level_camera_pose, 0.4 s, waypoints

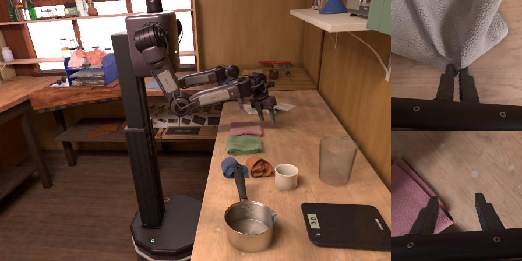R 303 553 1279, 27 96 9, 71 -14 -70, 49. L 227 597 1622, 21 98 -6, -26 0 -97, 7. Base. Camera 1514, -3 42 91, 100 7 0
R576638570527596509571486430049 L557649656521598494474500403007 B500500500

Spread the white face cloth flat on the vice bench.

L543650657516598493465499406004
